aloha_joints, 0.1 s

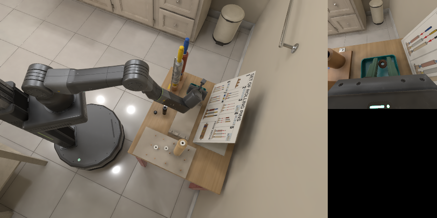R joints 16 85 47 -112 -46 -113, 850 -42 49, 49 56 -67, 75 -66 0, 23. Torso joints 486. Base. Camera 454 -541 1092, 13 36 -92, 97 -24 4
[0.275, 1.483, 0.824, -1.963, -0.809, -1.976, 0.21, 0.486, 0.000, 0.000, 0.000]

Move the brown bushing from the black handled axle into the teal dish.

[0.274, 1.520, 0.802, -1.948, -0.802, -1.996, 0.17, 0.486, 0.000, 0.000, 0.000]
